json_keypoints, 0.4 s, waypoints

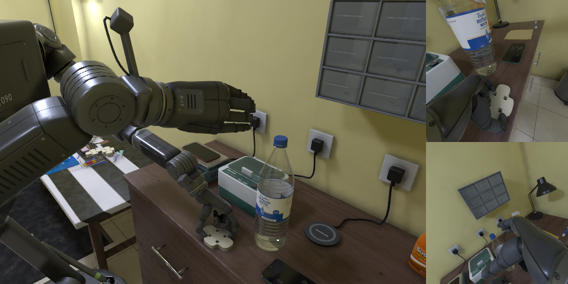R 562 -177 436, 13 88 -46, 99 -8 12, 96, tips 15 -12 123, 21 106 124, 4 106 125, -13 107 122, -28 104 102. L 567 -49 6, 0 -42 -91, -100 -1 0, 36, tips 16 -12 115, 16 -82 116, 6 -44 70, -10 -40 62, -21 -40 55. Camera 589 -673 606, -5 90 -44, 100 6 0
{"right": {"points": [547.2, -282.4, 491.8, 504.8, -172.6, 429.3, 619.6, -181.6, 443.3], "thumb": [14.9, -12.0, 123.1], "index": [21.1, 105.6, 124.2], "middle": [3.9, 106.3, 125.3], "ring": [-12.6, 106.7, 121.6], "little": [-28.1, 104.4, 102.2]}, "left": {"points": [566.2, 2.0, 114.9, 538.8, -49.2, 6.2, 594.6, -48.4, 6.1], "thumb": [15.5, -11.8, 114.7], "index": [15.5, -81.7, 115.9], "middle": [6.3, -43.6, 69.5], "ring": [-9.7, -40.2, 61.6], "little": [-20.8, -39.5, 55.5]}}

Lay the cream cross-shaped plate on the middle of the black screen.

{"right": {"points": [547.7, -282.7, 491.6, 505.3, -172.9, 429.1, 620.1, -181.8, 443.1]}, "left": {"points": [565.9, 1.2, 120.1, 546.0, -49.7, 11.4, 586.8, -49.1, 11.3], "thumb": [16.2, -26.6, 111.8], "index": [17.4, -67.1, 112.2], "middle": [6.3, -43.6, 64.3], "ring": [-9.6, -41.2, 56.7], "little": [-20.7, -40.0, 52.0]}}
